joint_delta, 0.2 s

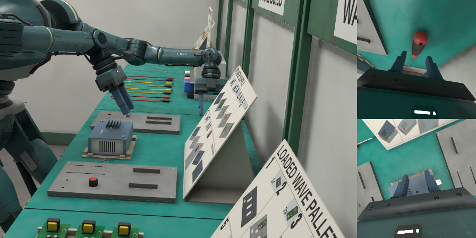R joints 97 38 -99 117 -116 74 75, 485 -99 139, 49 8 -87, 17 -99 0, 42. L joints 66 31 -48 46 -98 83 113, 637 270 58, 16 -47 -87, 95 32 0, 50. Torso joints 330. Base. Camera 1060 -1383 508, -30 92 -27, 94 32 5

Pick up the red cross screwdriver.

L492489496477499489480493 B500500500
